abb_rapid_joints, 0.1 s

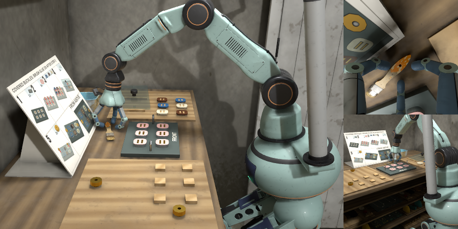R joints 10 33 84 6 47 143, 559 -88 5, 8 3 -100, -91 -40 -9, 49, tips 0 -32 133, 28 16 133, -28 17 133. Torso joints 150. Base. Camera 361 1170 539, -3 -93 -36, -100 2 3
MoveAbsJ [9.9,32.8,84.2,6.3,47.5,142.6], vmax, fine, tool0;
g_MoveTo 48.8;
Set_thumb [0.0,-32.3,133.2];
Set_index [27.9,16.5,133.0];
Set_middle [-27.9,16.5,133.5];
Set_torso [149.8];
Set_base [0.0,0.0,0.0];

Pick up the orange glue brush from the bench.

MoveAbsJ [9.9,33.5,84.2,6.4,46.8,142.5], vmax, fine, tool0;
g_MoveTo 49.2;
Set_thumb [0.0,-32.4,133.2];
Set_index [28.2,16.5,133.8];
Set_middle [-27.9,16.8,133.8];
Set_base [-0.2,-0.1,0.0];
